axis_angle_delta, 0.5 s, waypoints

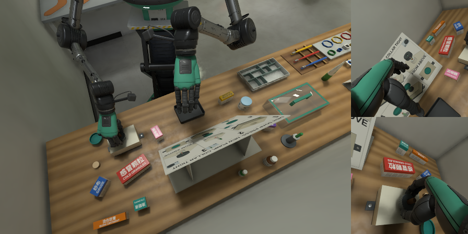R 524 -165 881, -1 -1 -100, 100 -1 -1, 34, tips 15 22 124, 24 71 125, 6 71 125, -9 40 60, -21 40 54. L 449 99 1066, -1 0 -100, -100 0 1, 96, tips 15 12 123, 21 -106 124, 4 -106 125, -13 -107 122, -28 -104 102. Base. Camera 764 99 1517, -46 -4 -89, 0 100 -4

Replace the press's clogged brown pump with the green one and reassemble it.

right position: 0.1 -0.1 0.3; rotation: 0.01 0.01 1.00 55.9; gripper: 2.0; thumb: 0.1 2.3 -0.6; index: -0.1 -1.1 -0.3; middle: 0.0 -0.9 -0.3; ring: -0.1 0.2 -0.3; little: 0.0 0.1 -0.3
left position: 0.0 0.1 0.0
base: 0.0 0.0 0.0
